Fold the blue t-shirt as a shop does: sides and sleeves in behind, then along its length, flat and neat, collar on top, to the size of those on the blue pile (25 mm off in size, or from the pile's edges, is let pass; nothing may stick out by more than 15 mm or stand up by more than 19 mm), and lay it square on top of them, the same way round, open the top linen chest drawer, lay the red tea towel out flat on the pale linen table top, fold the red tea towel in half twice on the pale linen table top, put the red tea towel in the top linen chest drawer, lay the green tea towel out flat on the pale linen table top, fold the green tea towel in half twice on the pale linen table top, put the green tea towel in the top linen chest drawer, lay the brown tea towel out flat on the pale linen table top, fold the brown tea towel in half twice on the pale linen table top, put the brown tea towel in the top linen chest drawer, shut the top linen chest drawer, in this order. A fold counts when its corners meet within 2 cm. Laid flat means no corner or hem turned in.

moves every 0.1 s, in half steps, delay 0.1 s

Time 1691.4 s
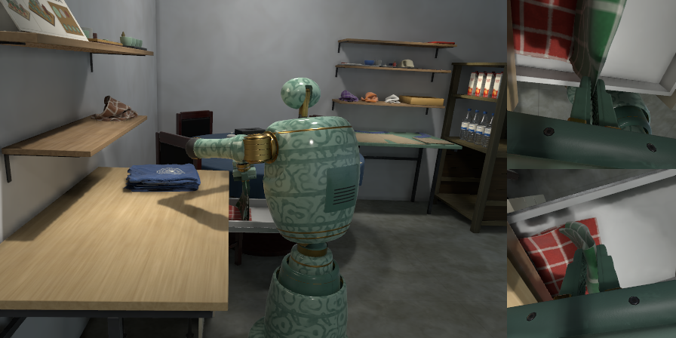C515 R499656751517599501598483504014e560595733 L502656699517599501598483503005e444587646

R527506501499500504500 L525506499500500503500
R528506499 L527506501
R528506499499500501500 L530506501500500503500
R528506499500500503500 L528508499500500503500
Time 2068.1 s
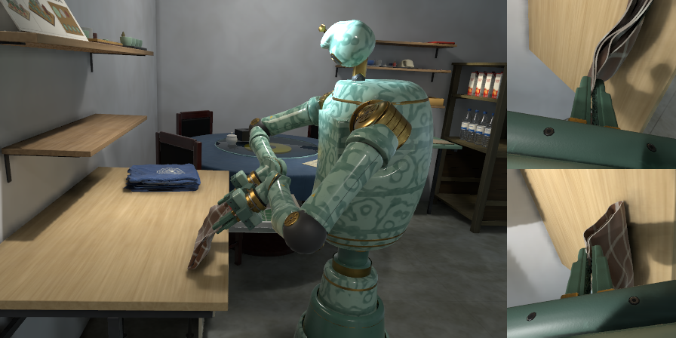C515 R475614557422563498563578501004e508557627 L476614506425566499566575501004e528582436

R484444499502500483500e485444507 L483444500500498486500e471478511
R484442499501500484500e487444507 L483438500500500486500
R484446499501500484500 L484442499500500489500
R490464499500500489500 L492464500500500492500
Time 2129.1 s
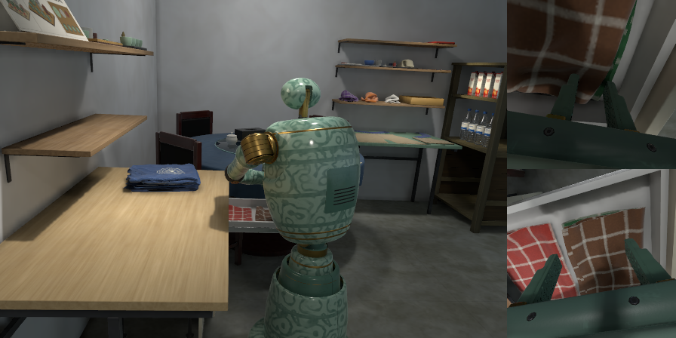C515 R532659749497600500600503503080e606594746 L551689698512599501599488503032e485617661

L500512500
L501510499
L500506497
hold
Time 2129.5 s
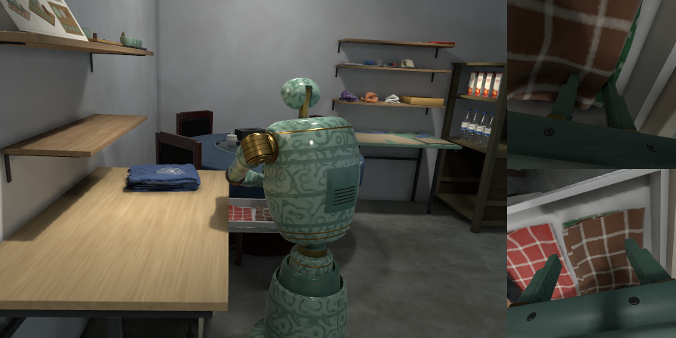C515 R532659749497600500600503503080e606594746 L551692698512599501599488503032e486618660

L500500500
hold
hold
L500500500500500503500
L500502500500500503496
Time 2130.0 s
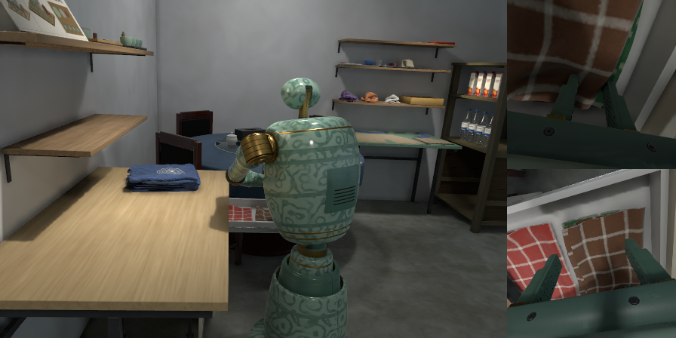C515 R532659749497600500600503503080e606594746 L551692698511599501599489503032e486618660

L499502499
L499500499500500500497
L497500500
L497500500500500500497
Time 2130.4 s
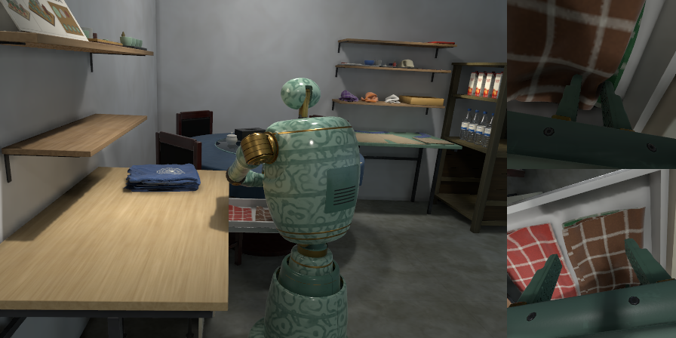C515 R532659749497600500600503503080e606594746 L551692698510599501599490503025e486618661

hold
L496500499500500500497
hold
L497500500500500500497
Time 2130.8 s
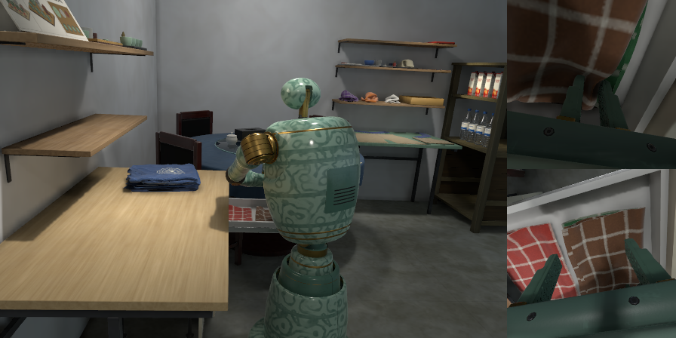C515 R532659749497600500600503503080e606594746 L550692698510599501599490503019e485618660

L497500500
L496500499500500500497
L496500499
L496498499500500500496
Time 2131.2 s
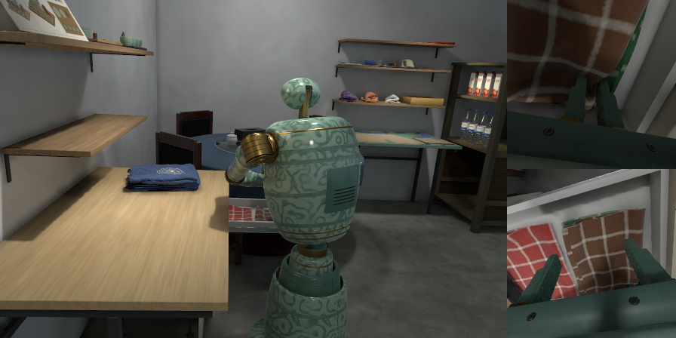C515 R532659749497600500600503503080e606594746 L549692698510599500599490503014e485618660

L496498499
L496500499501500501497
L497500500
L497498500500500500495
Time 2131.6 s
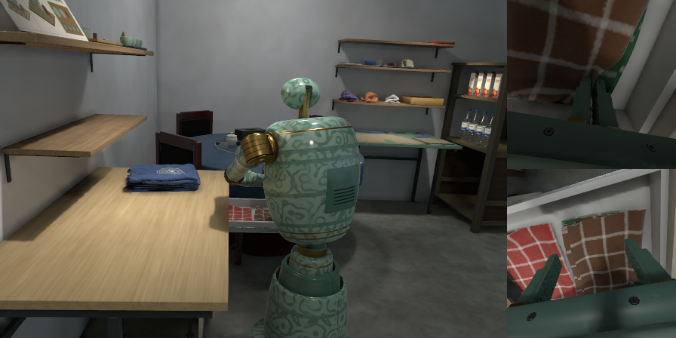C515 R532659749497600500600503503080e606594746 L548692698510600501599490503005e484618660

L496498499
hold
hold
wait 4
L500490500
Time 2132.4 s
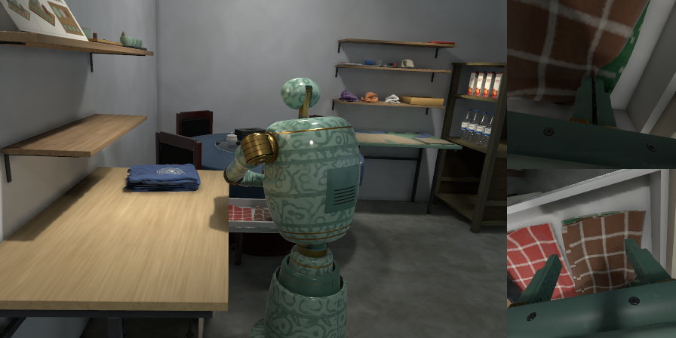C515 R532659749497600500600503503080e606594746 L548692697510599501599490503002e484618660

L500482500500500503500
L501478499
L503480497499500504500
L503482500
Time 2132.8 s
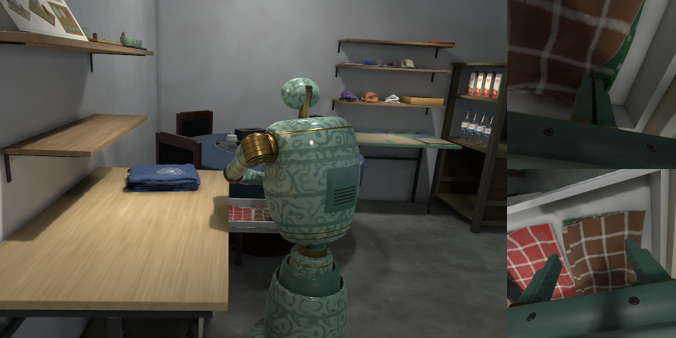C515 R532659749497600500600503503080e606594746 L548688697508600501600492503002e483615661

L503486500500500503500
L503488500
L506488500
L508488500
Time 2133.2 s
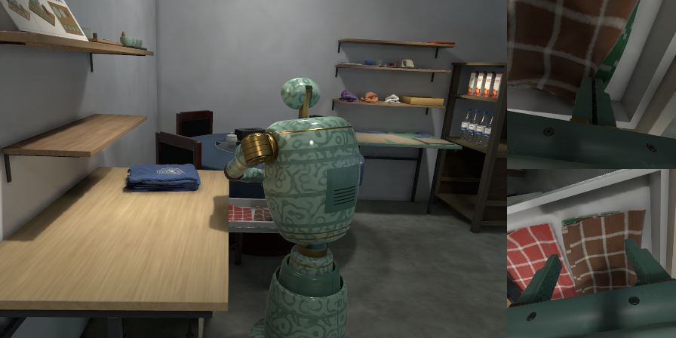C515 R532659749497600500600503503080e606594746 L549686698507600501600493503002e484614663

L510490498
L511492500
L511494500
L510496501
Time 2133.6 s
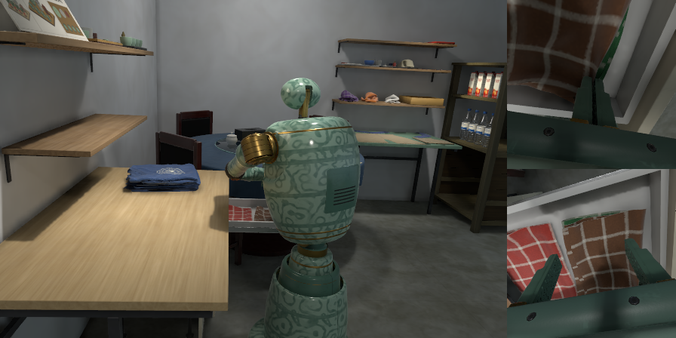C515 R532659749497600500600503503080e606594746 L551684698507600501600493503002e485613664

L510498501
L511500500
L513500498
L511500500
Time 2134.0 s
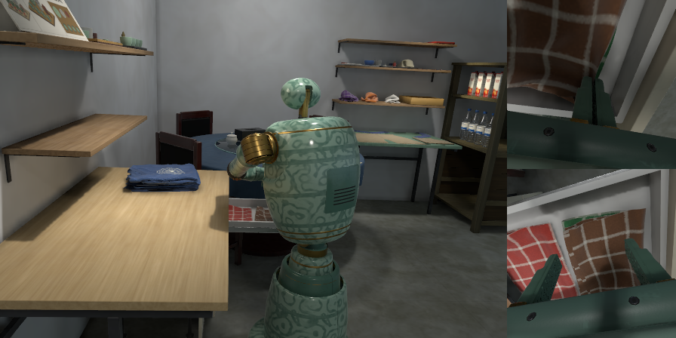C515 R532659749497600500600503503080e606594746 L553684698507600501600493503002e487613664

L513500501
L513502501
L513502501
L508500500
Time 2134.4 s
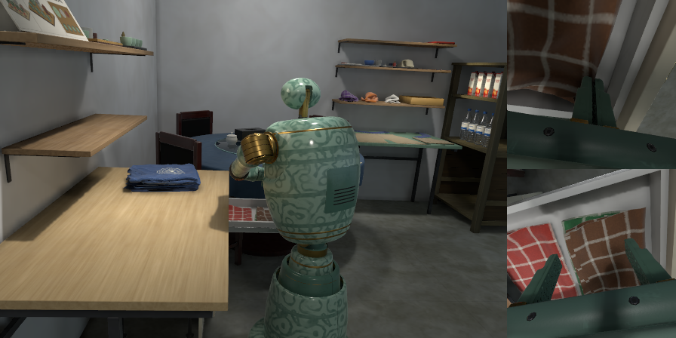C515 R532659749497600500600503503080e606594746 L556684698507600500600493503002e490613665

hold
hold
hold
L501504499500500503500
L503508497
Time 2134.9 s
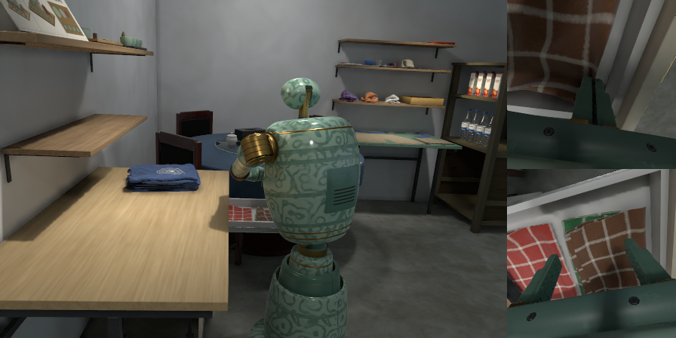C515 R532659749497600500600503503080e606594746 L556685698506600501600494503002e491614665

L504510496500500503500
L504508496500500503500
L506508497500500503500
L504508498500500503500
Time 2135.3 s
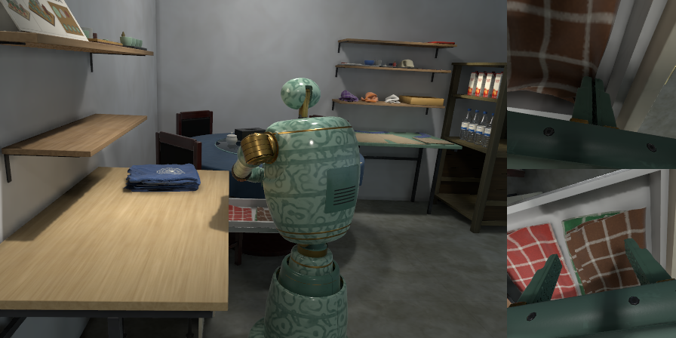C515 R532659749497600500600503503080e606594746 L557687698504600500600496503002e493614665

L504510498502500504500
L503510497502500504500
L503508497500500503500
L504508498500500503500
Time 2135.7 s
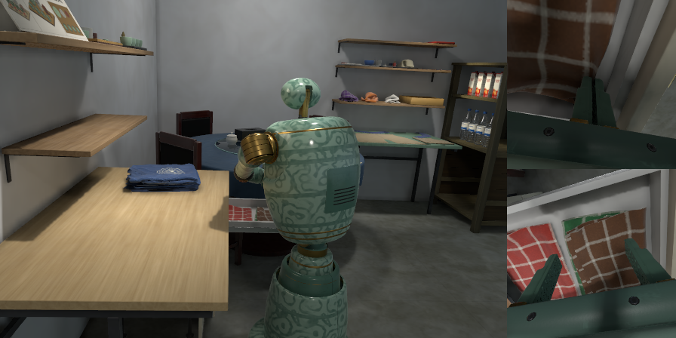C515 R532659749497600500600503503080e606594746 L558689697502600501600498503002e495615665

L504508498499500504500
L503508500
hold
hold
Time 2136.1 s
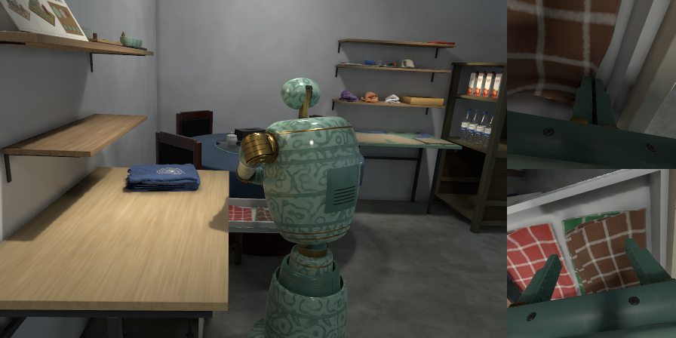C515 R532659749497600500600503503080e606594746 L558691697500600500600500503002e497616665

hold
hold
L499498499501500501510
L496498499500500503508
L496498499
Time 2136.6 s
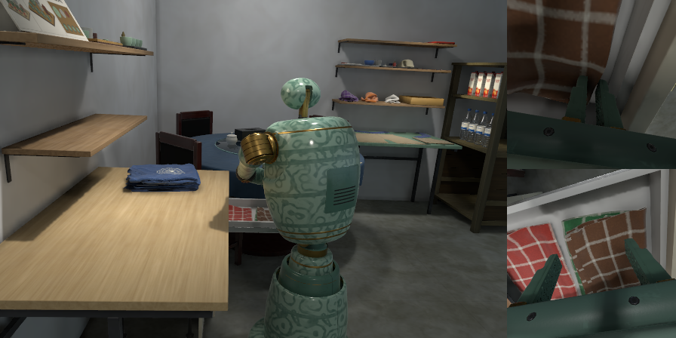C515 R532659749497600500600503503080e606594746 L558691697499600500600501503011e497615665

L496498499500500503503
L496498499
L496498499
hold
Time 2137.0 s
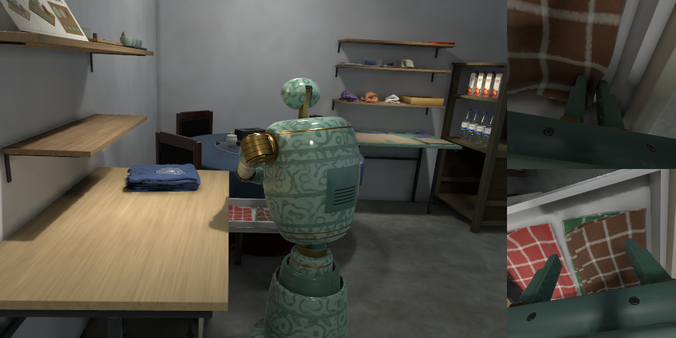C515 R532659749497600500600503503080e606594746 L557690697498600500600502503014e497615665

L500494500
L500484500
L501472499
L499468499
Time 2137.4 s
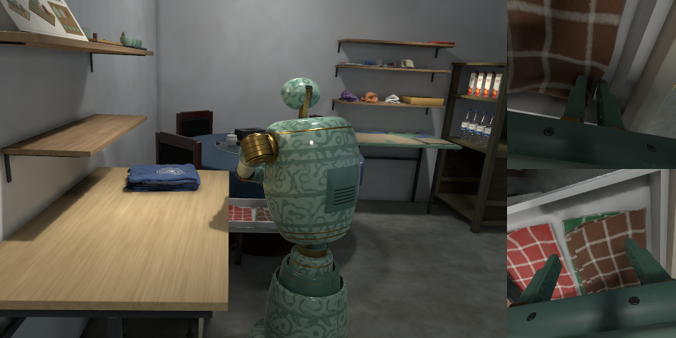C515 R532659749497600500600503503080e606594746 L557687697498600500600502503014e496613666

L499470499
L499470499
L496468499
L482470499499500501500
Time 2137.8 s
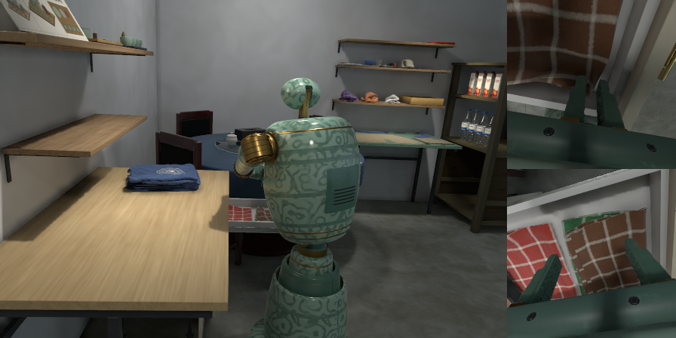C515 R532659749497600500600503503080e606594746 L556681697498600501600502503014e493610667

L466472501500500503497
L460474501500500503500
L458474501499500504500
L458472501499500504500
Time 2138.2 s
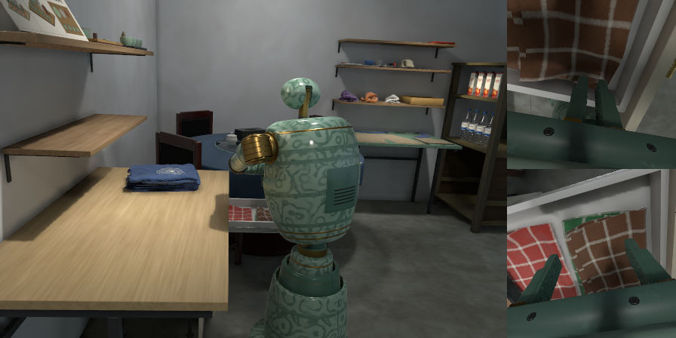C515 R532659749497600500600503503080e606594746 L548675697496600500600504503011e486606668

L460472501499500504500
L460474501499500504500
L460476501500500506503
L476484499500500503500
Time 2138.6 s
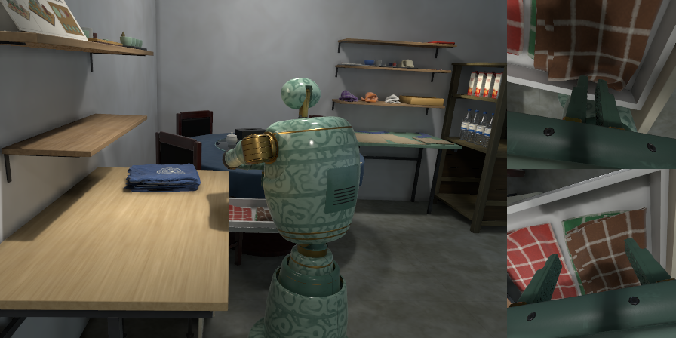C515 R532659749497600500600503503080e606594746 L540670698493600500600507503012e480601667

L492492500
L501498499500500500496
hold
hold
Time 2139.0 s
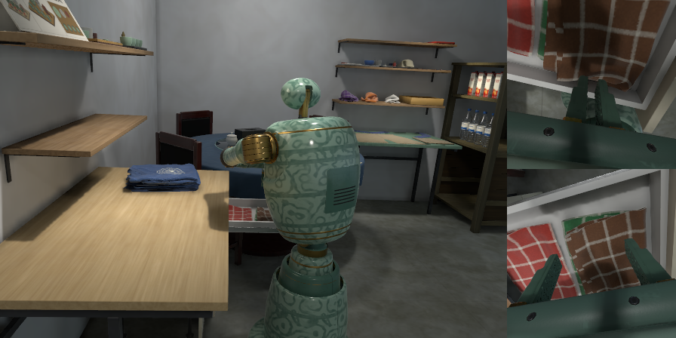C515 R532659749497600500600503503080e606594746 L539669698493600500600507503010e479600667

hold
L500500500
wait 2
R498498496500500500497 L494464497500498497509
R498500493500500497500 L484430496500494494519
R498502490500500497496 L474420495500492494500
R497502489500500497493 L470424494500492494510e459454491
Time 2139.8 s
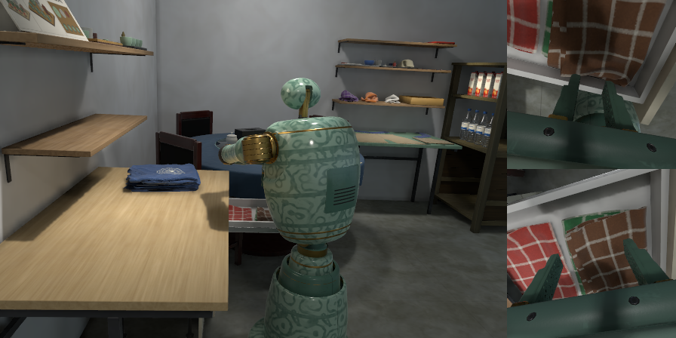C515 R532659748498600500600502503073e605594746 L537660698495600500600505506029e473592667

R495504485500500497500 L464428494500492494500e456460486
R495504482500500497495 L462436491500492494513
R495506476 L454444487500490497500
R495506470501500499495 L447446480500488500514
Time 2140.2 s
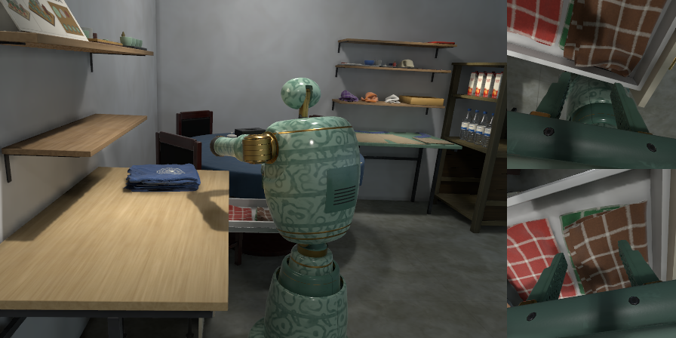C515 R531660745500600500600500503065e603594746 L529645696500600501599500512052e463584663

R492508462 L441450469500486500500
R490508455500500500495 L434454459500486500513
R490510446 L426458447499486501500e432466441
R490510441500500500496 L422460440497486500511
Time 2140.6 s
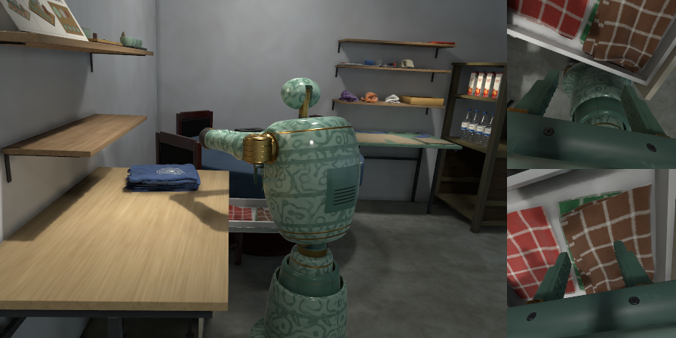C515 R529662737500600500600500503055e600596746 L516635689500600501598500521079e450575653

R490510438 L421466436497488500500
R488512437500500500496 L418470433499488501510
R490512435 L419476431499488501500
R490512435497500500497 L419478429499490501510e446490391
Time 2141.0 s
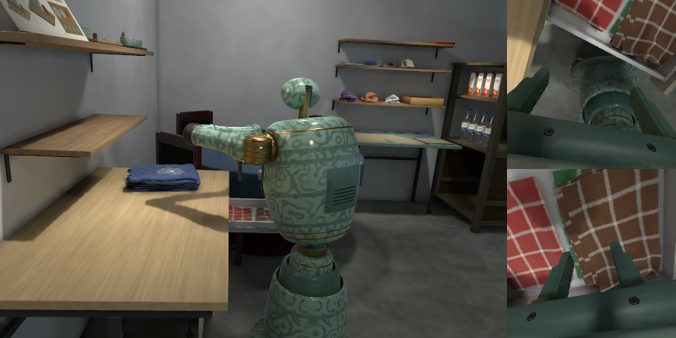C515 R527665724500600501600500503047e594599744 L499629675500600501595500530100e436570634

R490512435 L419482429499490501500e453496384
R490512438 L425486434499490501500e465498389
R495508462 L451492459
R500502486 L483496483
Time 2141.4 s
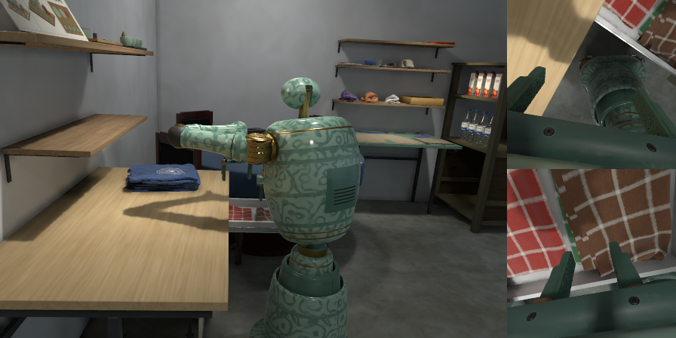C515 R525667711500600500600500503044e588602743 L483625662500600501593500537110e429569613

hold
hold
R501506490501500496500
R501512482501500490497
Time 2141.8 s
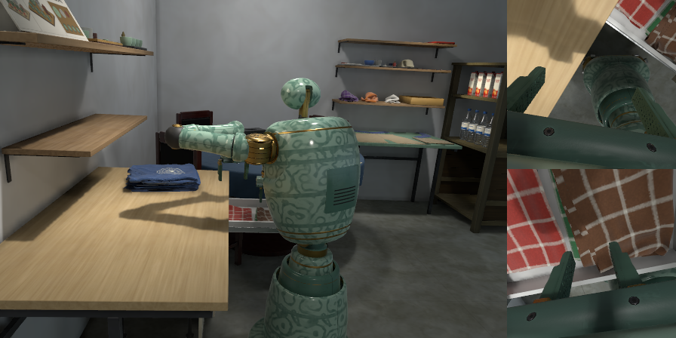C515 R525668710500600500600500502044e587602742 L483625661499600501593500537110e429569613

R501516476500500489500
R501516476500500489500
R502516477501500490500
R501514476501500490500
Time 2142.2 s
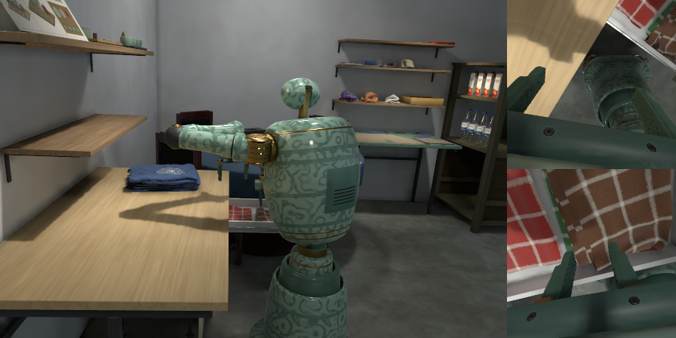C515 R525671705508600500600492503041e581603740 L483625661499600500593501537110e429569613

R502514474500500489500
R501514476500500489500
R502516474500500489500
R502514474501500490497
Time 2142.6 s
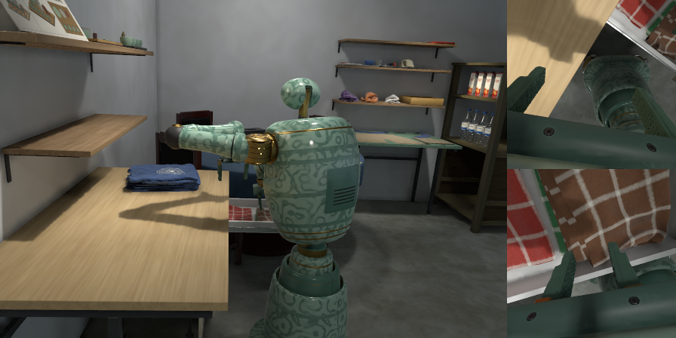C515 R525674700516599500599484502041e575604737 L483625661499600500593501537110e429569613

R502514477501500490500
R502514477500500489500
R501516476500500489500
R501514476500500492500
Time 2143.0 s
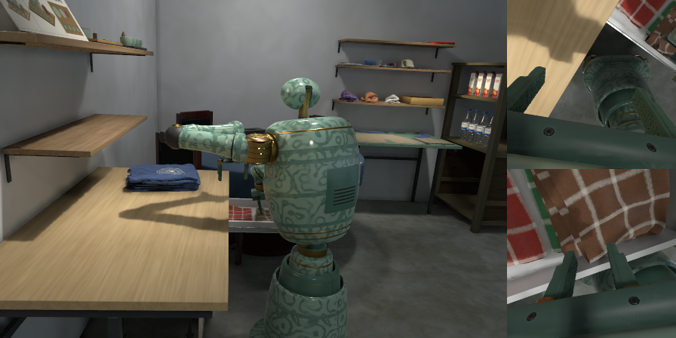C515 R525678695524597501597476502038e569605734 L483625661499600500593501537110e429569613

R501508484500500494500
hold
hold
R501506496
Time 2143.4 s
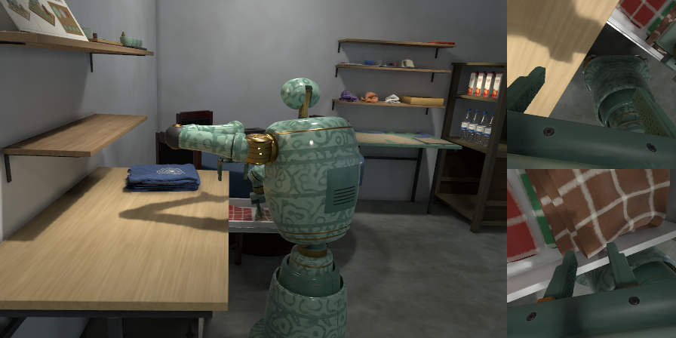C515 R525679693528596501596472502038e567606732 L483625661499600500593501537110e429569613

R501514493
R501518490
R501516490500500500497
R501516493
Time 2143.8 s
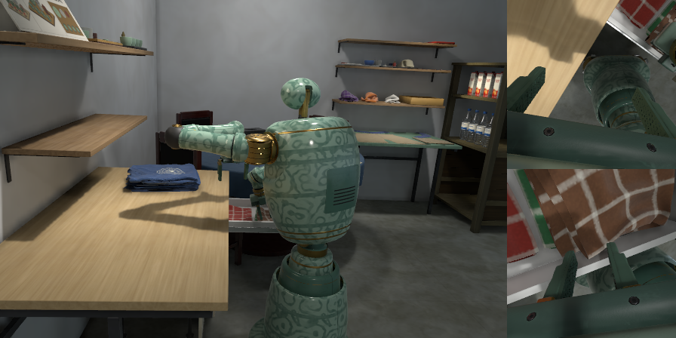C515 R525682691528596501596472502038e566609731 L483625661499600500593501537110e429569613

R503516497
R501518499
R501518499
R500520500
